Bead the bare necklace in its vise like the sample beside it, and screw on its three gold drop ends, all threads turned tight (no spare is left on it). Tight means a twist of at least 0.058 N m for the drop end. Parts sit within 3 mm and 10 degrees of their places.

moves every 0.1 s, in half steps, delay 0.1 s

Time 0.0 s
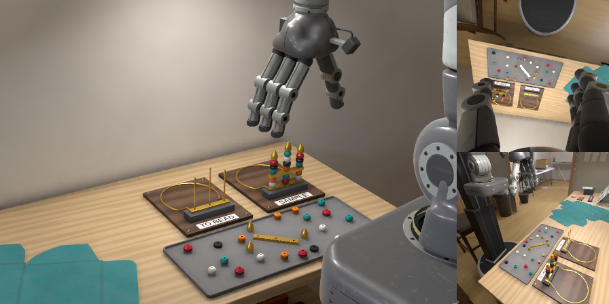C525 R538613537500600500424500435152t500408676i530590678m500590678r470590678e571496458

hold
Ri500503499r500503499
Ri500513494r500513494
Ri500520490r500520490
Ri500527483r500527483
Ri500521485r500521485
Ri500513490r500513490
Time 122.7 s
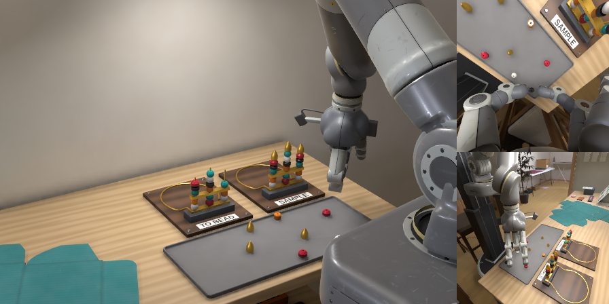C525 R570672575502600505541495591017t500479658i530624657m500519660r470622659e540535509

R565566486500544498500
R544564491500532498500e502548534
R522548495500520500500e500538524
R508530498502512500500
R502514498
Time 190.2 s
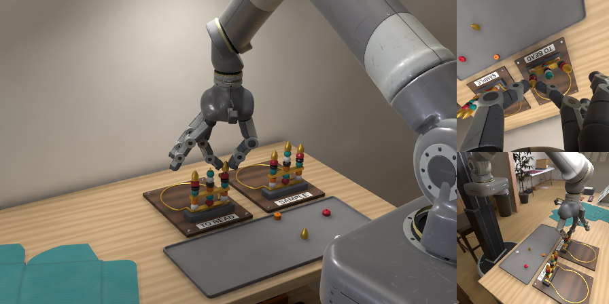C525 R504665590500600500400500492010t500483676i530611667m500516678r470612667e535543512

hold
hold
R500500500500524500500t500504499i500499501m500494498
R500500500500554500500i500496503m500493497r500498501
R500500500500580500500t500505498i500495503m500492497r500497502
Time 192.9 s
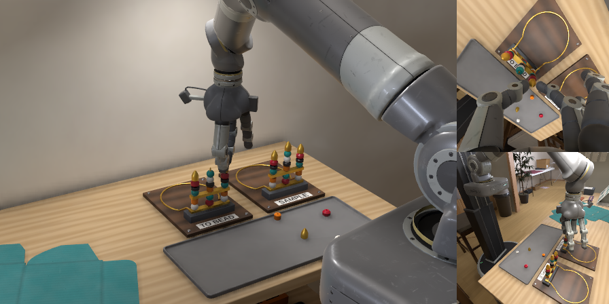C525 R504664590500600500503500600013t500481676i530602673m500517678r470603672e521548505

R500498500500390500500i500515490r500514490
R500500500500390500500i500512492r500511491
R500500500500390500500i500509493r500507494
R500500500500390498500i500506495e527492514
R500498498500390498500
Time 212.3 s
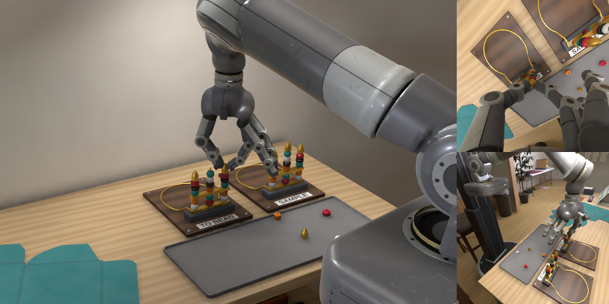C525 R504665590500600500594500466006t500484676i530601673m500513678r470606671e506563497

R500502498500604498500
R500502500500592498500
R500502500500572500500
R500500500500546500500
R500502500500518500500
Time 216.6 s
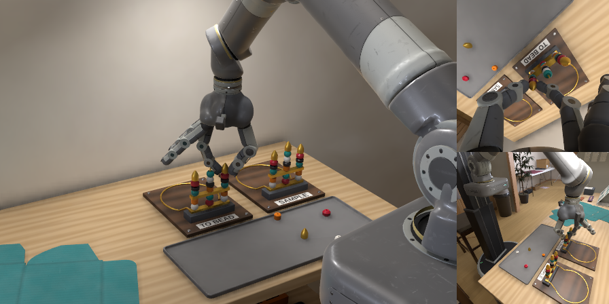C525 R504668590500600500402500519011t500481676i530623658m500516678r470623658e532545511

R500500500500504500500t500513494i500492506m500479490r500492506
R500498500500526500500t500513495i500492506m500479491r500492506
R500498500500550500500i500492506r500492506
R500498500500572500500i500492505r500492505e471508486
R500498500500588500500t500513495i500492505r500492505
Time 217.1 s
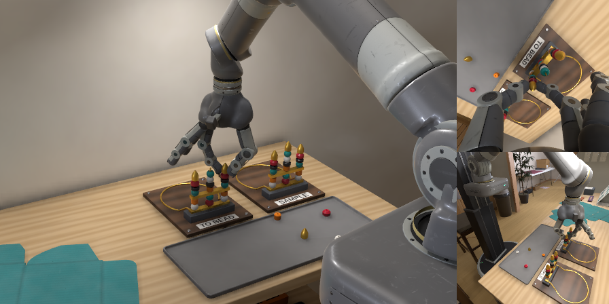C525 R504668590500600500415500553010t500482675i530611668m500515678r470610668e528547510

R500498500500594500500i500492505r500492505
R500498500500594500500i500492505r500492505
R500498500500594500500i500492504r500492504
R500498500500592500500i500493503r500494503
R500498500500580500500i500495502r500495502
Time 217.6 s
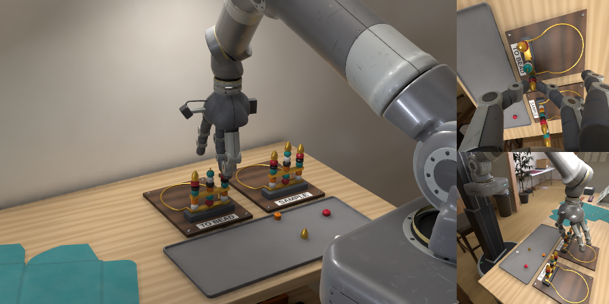C525 R504668590500600500489500599010t500482675i530598675m500515678r470598675e521550506

R500498500502560500500
R500498500502534500500i500498501r500497501
hold
hold
Rt500510496m500484493
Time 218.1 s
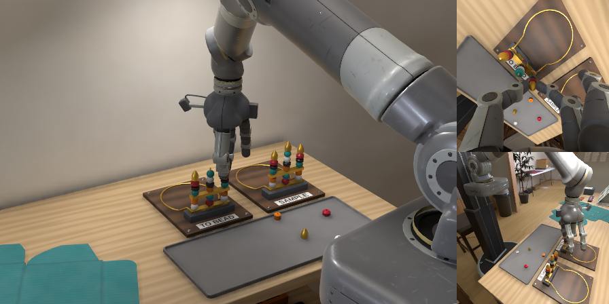C525 R504668590500600500518500598010t500482675i530595676m500515678r470595676e519551504

Rt500503499m500495498
Rt500499500i500501500m500501500
Rt500498500m500502500
Rt500497500m500503500
Ri500499500
hold
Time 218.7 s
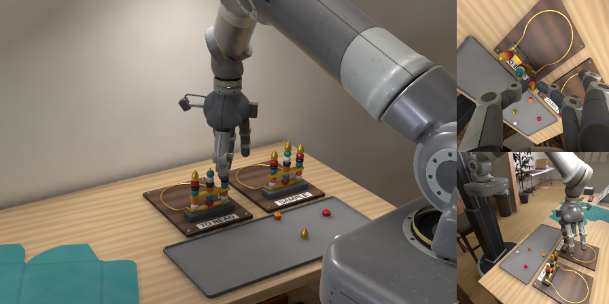C525 R504668590500600500518500598017t500478676i530595676m500518678r470595676e519551504

Ri500511494m500502500r500512494
R500500500500494500500i500517491m500502500r500520489
R500500500500460500500i500517490r500520488
R502500500500424500500i500516489r500517488e519490511
R502500500500410500500i500513490r500511491
R500500498498410500500i500509493r500507494
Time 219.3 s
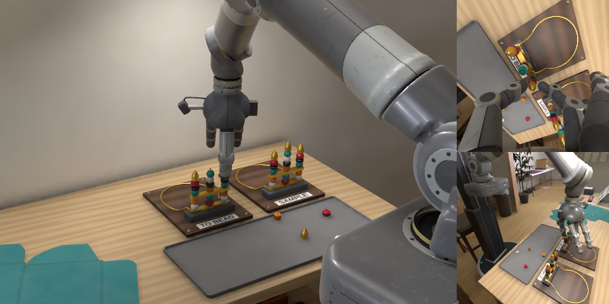C525 R504668590500600500479500598020t500478676i530617663m500520678r470619662e522549506

R500498500500410500500t500499500i500505496r500504497
R500500500500408500500
R500500500500408500500
R500500500500414500500
R500500500500448500500
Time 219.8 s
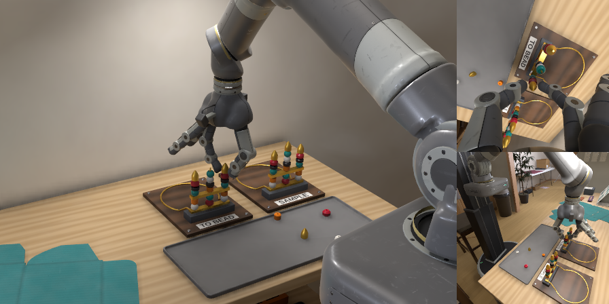C525 R504668590500600500411500545021t500477676i530625657m500521678r470625657e531546511

hold
hold
hold
Rt500504500m500496500
R500500500500500500500t500505500m500495500
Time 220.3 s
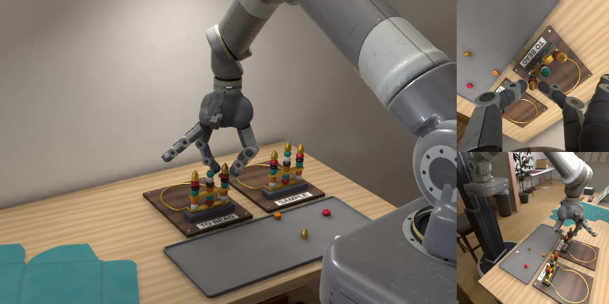C525 R504668590500600500405500532019t500477676i530625657m500520678r470624657e531546511

Rm500495500
Rt500505500m500495500
Rt500502499m500496498
Rt500507497i500497503m500488495r500497502
Rt500512495i500493506m500480491r500493506
Rt500514494i500491508m500479490r500493506
R500498500500504500500i500492506m500479491r500492506
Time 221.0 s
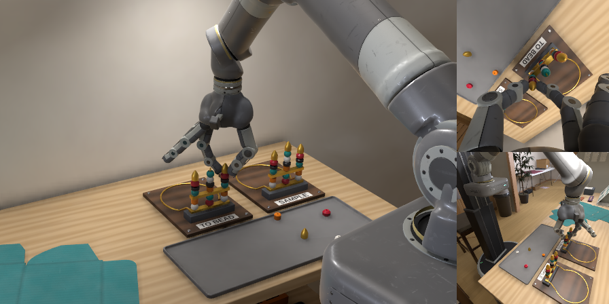C525 R504668590500600500405500532011t500481675i530620661m500515678r470620661e531546511

R500498500500526500500i500491506r500492506
R500498498500550500500i500494504r500492506
R500498498500568500500i500499501r500492505e473506486
R500498500500578500500
R500498500500582500500
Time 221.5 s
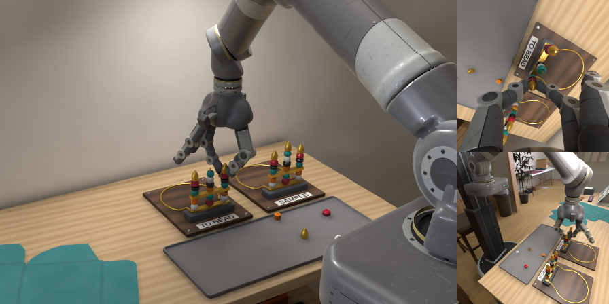C525 R504668590500600500426500568010t500482675i530606672m500515678r470607671e526547509

R500498500500584500500i500501499r500494503
R500498498500584500500r500493504
R498498498500582500500
R498498500500574500500r500495502
R496498498500558500500
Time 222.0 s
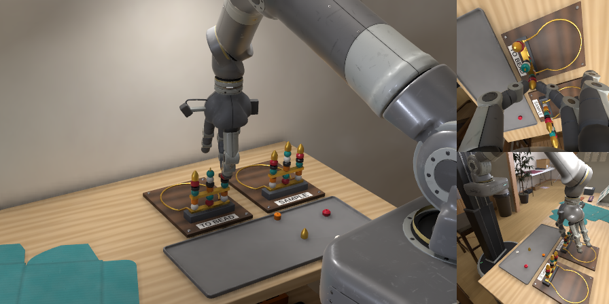C525 R505668590500600500497500600009t500482675i530603673m500514677r470599675e520550505

R494498500500534500500
R494498500r500498501
hold
hold
R500500500500500500500
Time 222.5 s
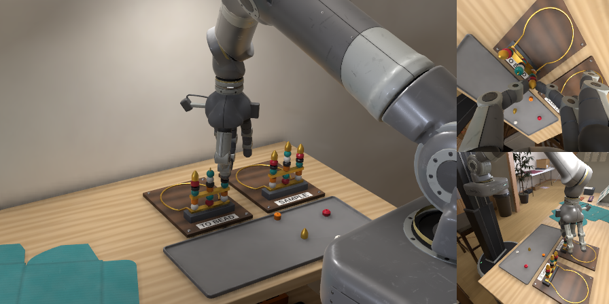C525 R505668590500600500519500598009t500482675i530603674m500514677r470595676e519551505

hold
R498500500
hold
R500500500500500500500
hold
hold
hold
R500500500
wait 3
Rt500511496i500504497m500485493
Rt500504499i500502499m500494498
Rt500499500i500501500m500501500
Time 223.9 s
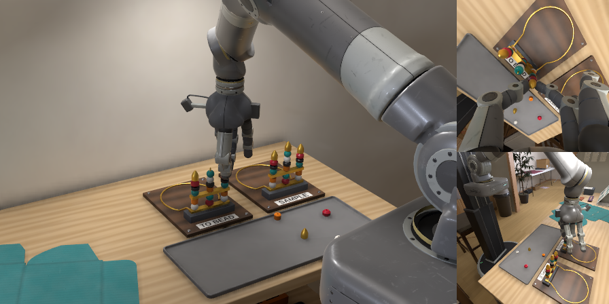C525 R505668590500600500519500598008t500482675i530602674m500514677r470595676e519551505

Rt500498500m500502500
Rt500497500m500503500
Rt500496500i500499500m500503500
Rt500496500i500502499m500504500r500504498
Rt500498500i500507496m500504500r500510495
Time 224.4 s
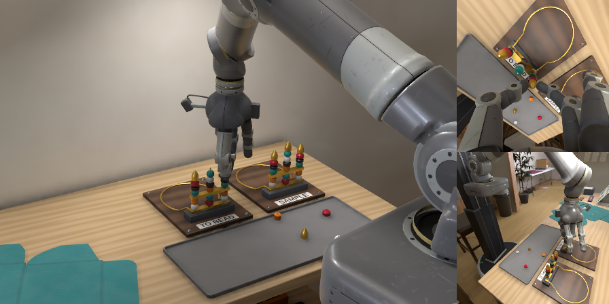C525 R505668590500600500519500598017t500478675i530602674m500518678r470595676e519551505

Ri500514490r500517491
Ri500509494m500502500r500518489
Rt500499500i500513490r500515490
Rr500511491
Ri500509492r500508493
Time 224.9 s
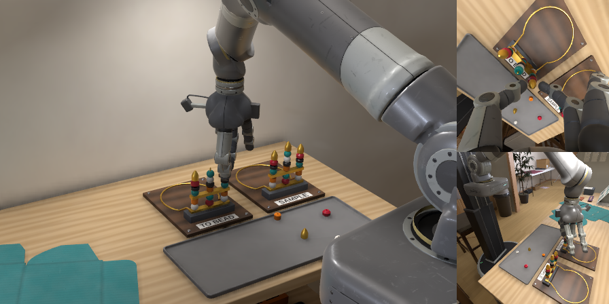C525 R505668590500600500519500598022t500476675i530618663m500521678r470618663e519551505

Rr500505495
Ri500504496r500504497
R500498500m500501500
R496488500500498500500i500503497
R492472501
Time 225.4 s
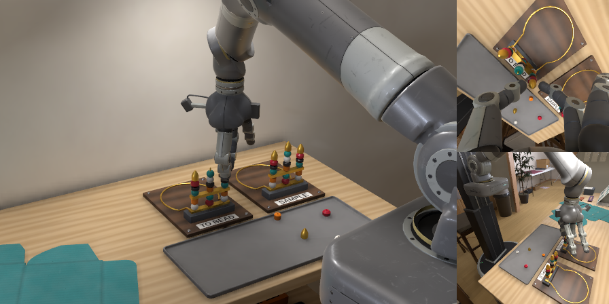C525 R505668590500600500519500598023t500476675i530621661m500522678r470625657e519551505

R496454498500494502500
R508444494500488502500i500503497
R537452480500472500500
R564472464500452498500i500503497
R585498453500432500500i500503497
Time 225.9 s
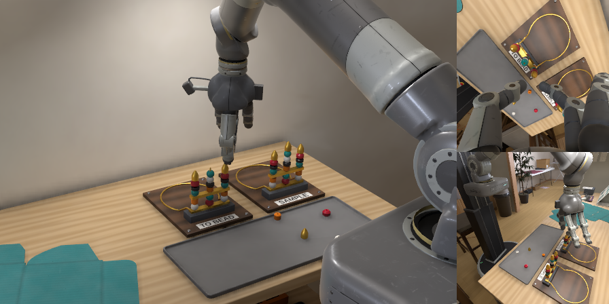C525 R510656587500600500501500600023t500476675i530618663m500522678r470625657e525538500

R595518446500416500500i500503497
R597534446500408498500i500503497
R591544446498406498500i500504496
R585558451498406498500
R579570457500410500500i500506495
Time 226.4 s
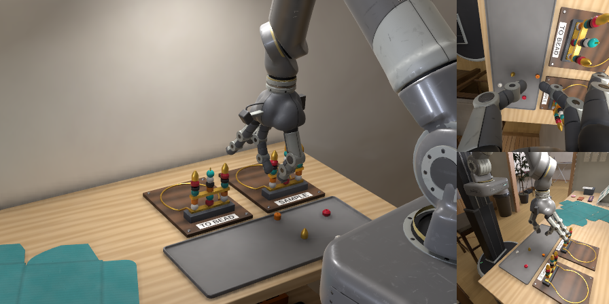C525 R535664572500600500426500568023t500476675i530615665m500522678r470625657e544526502

R560576466500424500500e545516539
R539574478498442498500
R519558487498462498500i500505496
R508538496500480500500i500505496
R504518500i500505496
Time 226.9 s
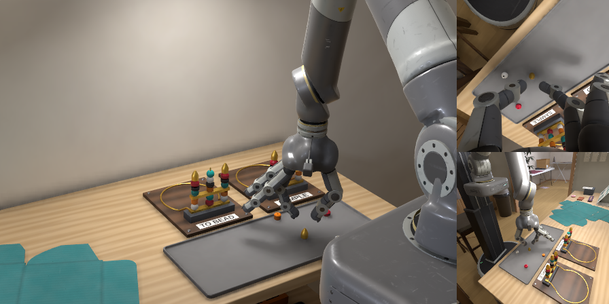C525 R547682565500600499401500517024t500476675i530619662m500522678r470625657e552531512

R500504500500498500500i500504496
Ri500503497
hold
R500502500
R500518500
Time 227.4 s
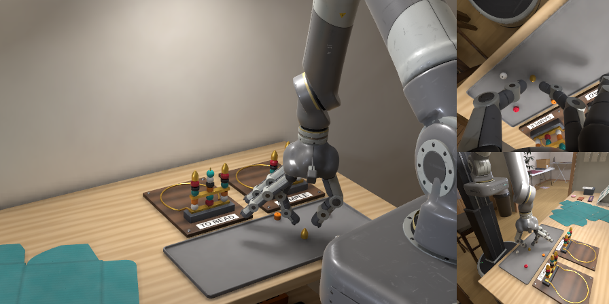C525 R547684565500600500401500515024t500476675i530624657m500522678r470625657e552532512

R500532500
R500532500
R500522500
R500510500
R500506500
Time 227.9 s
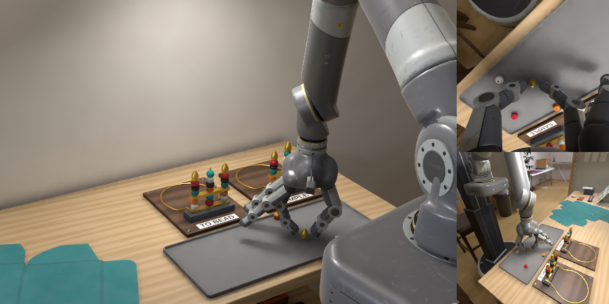C525 R547691565500600499401500515024t500476675i530625657m500522678r470625657e552536516

hold
hold
hold
Rt500502500m500497500
Rt500504500m500496500
Rm500496500
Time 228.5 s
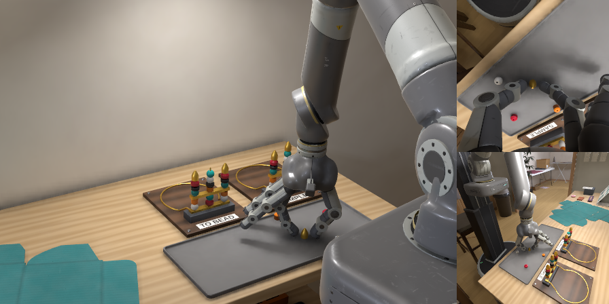C525 R547691565500600500401500515020t500477675i530625657m500520678r470625657e552537516

Rt500504500m500496500
Rt500504500m500496500
Rt500504500m500496500
Rt500504500m500495500
Rt500501500i500499501m500497499
Rt500501499i500494505m500496498r500497503
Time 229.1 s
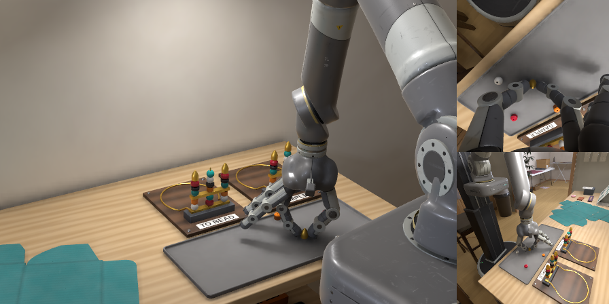C525 R547691565500600500401500515011t500482676i530625657m500516679r470625657e552536516

Rt500503499i500493506m500494498r500495505
R500498500t500504499i500492506r500494505
R500490500i500493506m500495499r500495504
R498478500500496500500i500494505
R484460505500480500500
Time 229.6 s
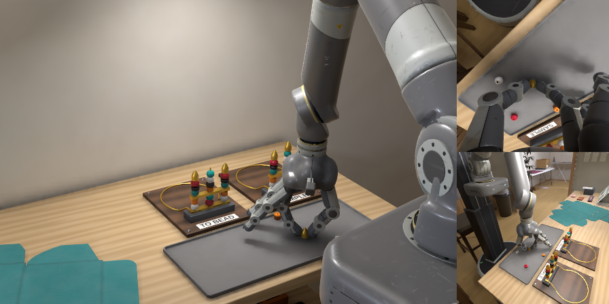C525 R547689565500600500401500514010t500482676i530615665m500515678r470615665e552535515

R467446510500462500500i500501499m500495498r500502498
R447436519500442500500
R430434526500426500500
R422440531500416500500i500499501
R420446531500412500500e496498494
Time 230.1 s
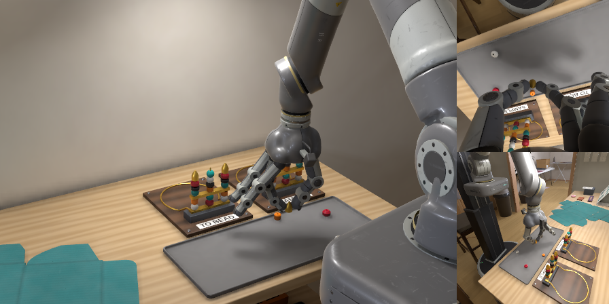C525 R534673570500600500407500463010t500482676i530615665m500515678r470611668e553528509

R420450531500412500500i500499501e492504501
R418452531500412500500i500502498
R414454531500412500500
R412456534500416500500
R420464531500430500500
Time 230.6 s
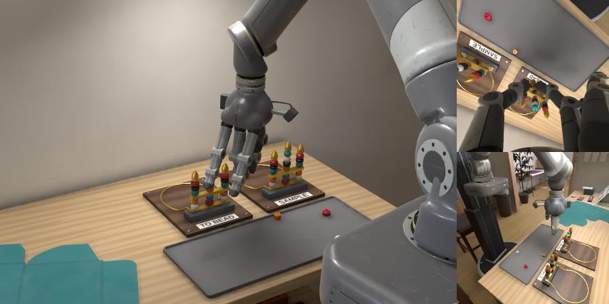C525 R511659579500600500468500405010t500482676i530612667m500515678r470611668e550532512

R430476526500446502500
R451488519500466502500
R473498512500482500500
R486502505500492500500
R496502500502498502500
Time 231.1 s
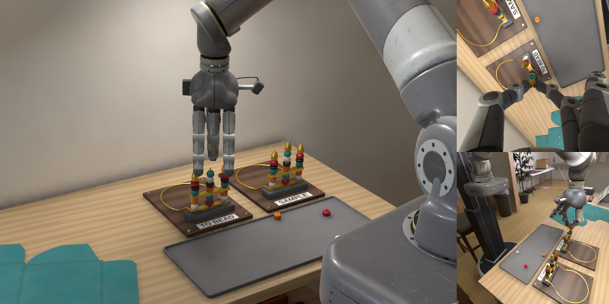C525 R496655585501600499505499400010t500482676i530611668m500515678r470611668e546538515

hold
hold
R500512500
R498526500
R500526502
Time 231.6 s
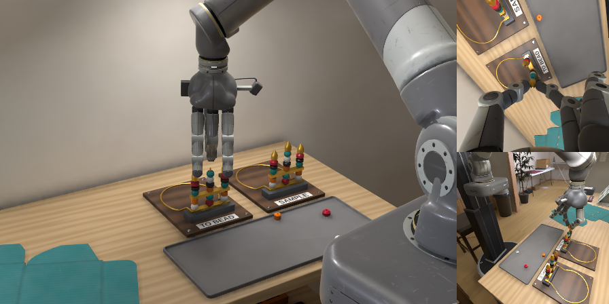C525 R496657584500600500505500400010t500482676i530611668m500515678r470611668e546539515

R500516502
R500512500
R500512498
hold
hold
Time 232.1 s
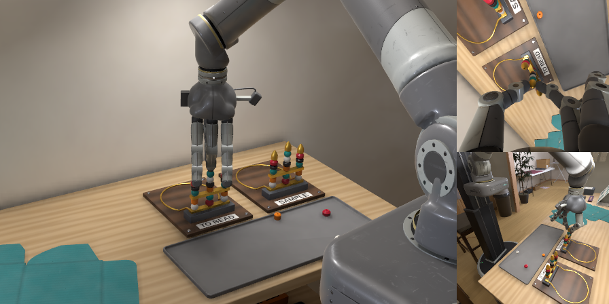C525 R496662585500600500505500400010t500482676i530611668m500515678r470611668e546541516

hold
hold
R500500500500524500500t500505498i500504497m500492497r500504497
R502500500500554500500i500502498r500503498
R500500500500578500500i500501499r500501499
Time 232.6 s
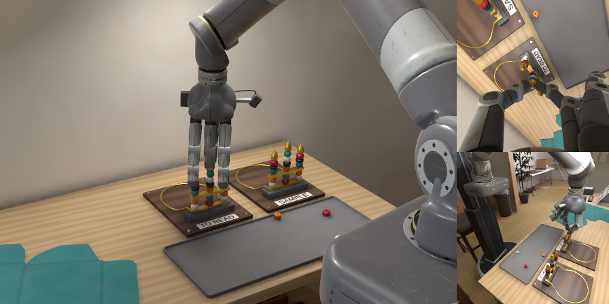C525 R496662585500600500485500401009t500482676i530611668m500515678r470612668e545541516

R500500500500596500500i500501499
R500500500500606500500i500502498m500492497r500499500
R500500500500610500500r500496503e465500480
R500500500500610500500r500494504
R500500500500610500500
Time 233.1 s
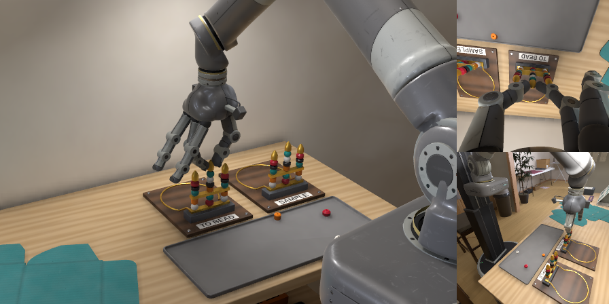C525 R496662585500600500408500460009t500483676i530606672m500515678r470609670e536540511

R502500500500610500500r500499500
R502500500500610500500r500499500
R502500500500610500500r500498501
R502500500500610500500r500496502
R502500500500610500500e463512480
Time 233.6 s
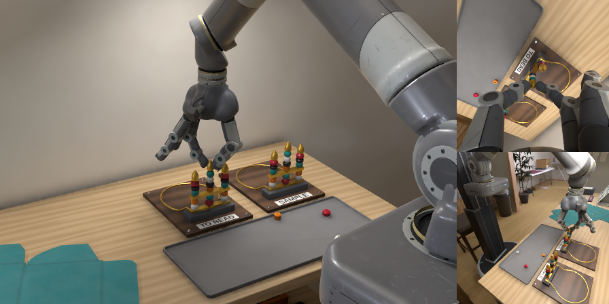C525 R496662585500600500421500561009t500483675i530605672m500515678r470604672e528542506

R502500500500610500500r500497502
R502500500500610500500r500497501
R502500500500610500500
R502500500500610500500
R500500500500610500500
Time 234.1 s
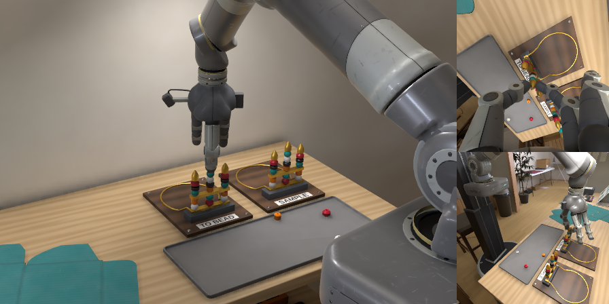C525 R496662585500600500516500599009t500483676i530605672m500515678r470600674e519546501

R502500500500610500500
R502500500500610500500e465526480
R500500500500610500500
R500500500500610500500
R500500500500610500500
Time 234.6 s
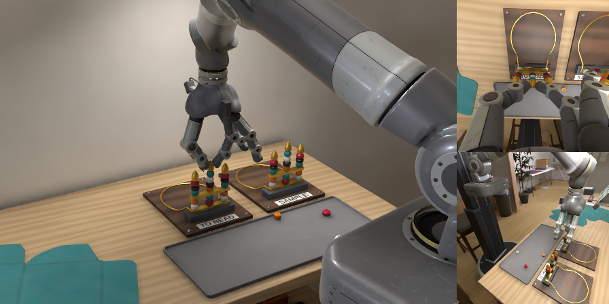C525 R496662585500600500595500532009t500482676i530605672m500514678r470600674e510552496

R500500500500610500500
R500500500500610500500
R500500500500610500500
R500500500500610500500e471542482
R500500500500608498500
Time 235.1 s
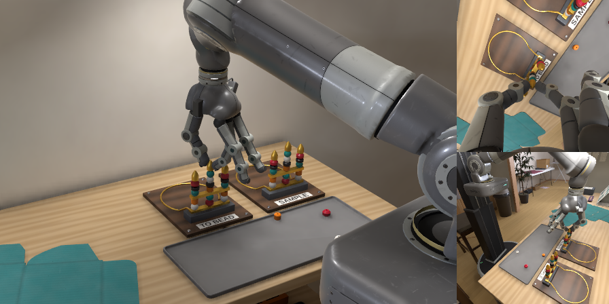C525 R496662585499600500574500432009t500482676i530605672m500514678r470600674e502562491

R500502500500590498500
R502502500500566500500
R502500500500536500500
R500502500500512500500
hold
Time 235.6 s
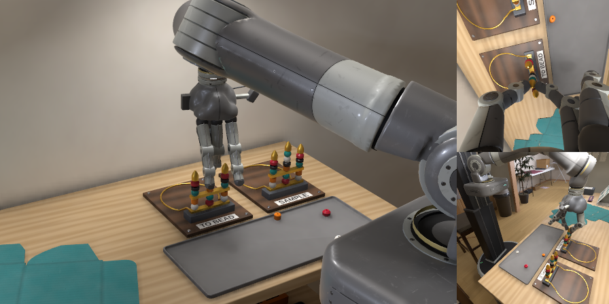C525 R496662585500600500529500404008t500483675i530605672m500514678r470600674e499567489

R502500500
Rt500504499i500505497m500495498
Rt500501499i500502499m500498499
R502500500500498500500t500499500i500499500m500501500
R500500500500478500500t500498500i500498501m500502500
R500500500500452500500t500497500m500503500
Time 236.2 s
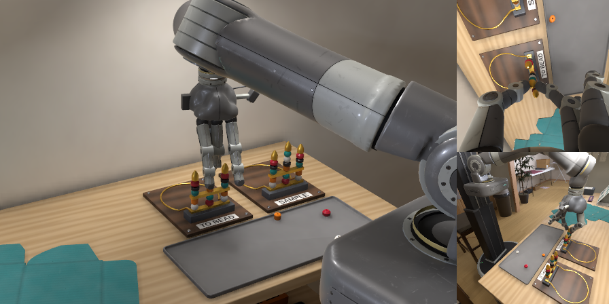C525 R496662585500600500532500405010t500481676i530605672m500515678r470600674e500566489

R500500500500424500500i500501500
R500498502500404500500t500498500i500502499m500503500r500502499
R502498502500396500500i500503498m500502500r500506497
R500498500500392500500i500511492r500513492
R500498500500390500500r500517489e523468513
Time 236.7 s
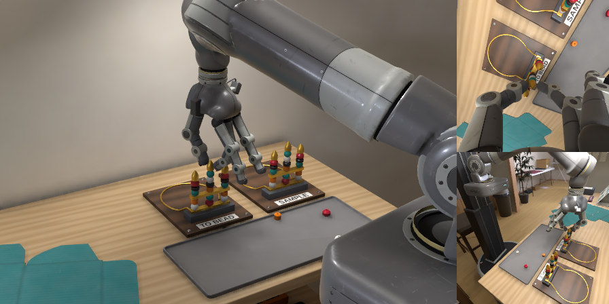C525 R497662585500600500592500460017t500479676i530608670m500519678r470604672e506557493

R500498500500390500500i500511492r500516489
R500500500500390500500i500509492
R500500500500390500500i500507494r500506495
R500500500500390500500r500504497
R500500500500390500500
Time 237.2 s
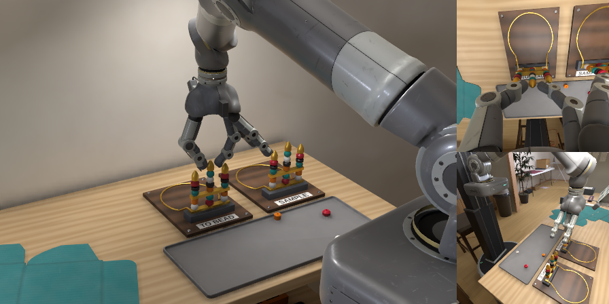C525 R496662585500600500578499562017t500479676i530621660m500519678r470623659e513549498

R500498500498390500500
R500498500498390500500i500501499e529484518
R500500500500390500500
R500500500500390500500
R500500500500390500500i500502498
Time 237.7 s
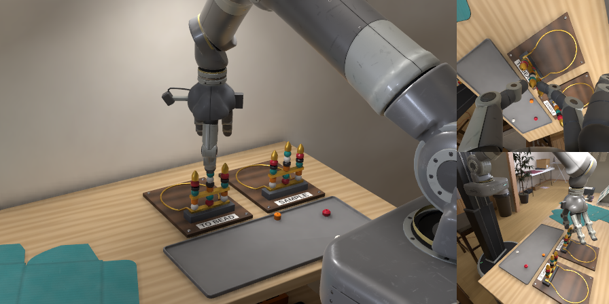C525 R496662585500600500482500598017t500479676i530623658m500519678r470625657e522544503

R500500500500390500500
R500500500498392500500
R500500500498392500500
R500498500500390500500
R502498498500390500500e527492512
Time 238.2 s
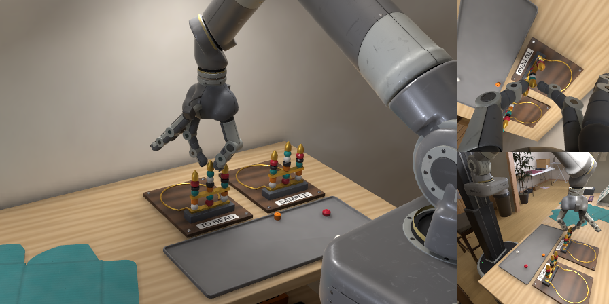C525 R496662585500600500405500532017t500479676i530623659m500519678r470625657e532541508

R500500498500390500500
R500502500500390500500
R502500502500390500500
R502500500500390500500
R500500498500392500500
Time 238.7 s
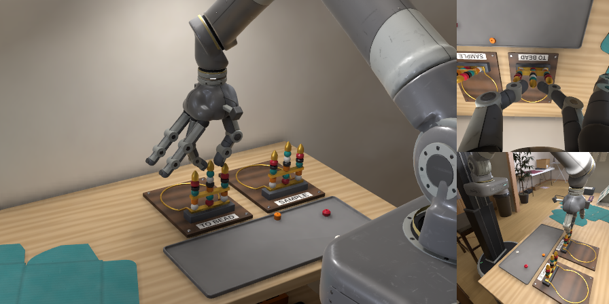C525 R496661585500600500427500431017t500479676i530623659m500519678r470625657e540540513

R500502500500396500500
R500504500498410500500
R500504500498430500500
R500502500500458500500
hold
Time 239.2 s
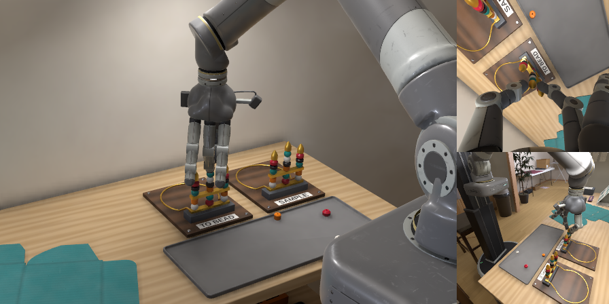C525 R496662585500600500502500400017t500479676i530623659m500519678r470625657e546541517

hold
hold
R500500500500500500500t500501500i500502498m500499500
Rt500505500m500495500
hold
Rt500505500m500495500
